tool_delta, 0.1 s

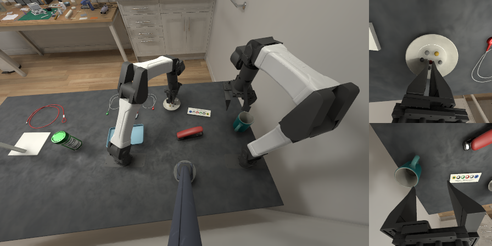R 236 456 347, 2 100 1, -100 2 3, 75. L -78 608 514, 0 100 1, -97 0 26, 8. Camera 629, 0 86 51, 100 0 0

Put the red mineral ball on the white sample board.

R500500500500500500500 L500499491500500500496
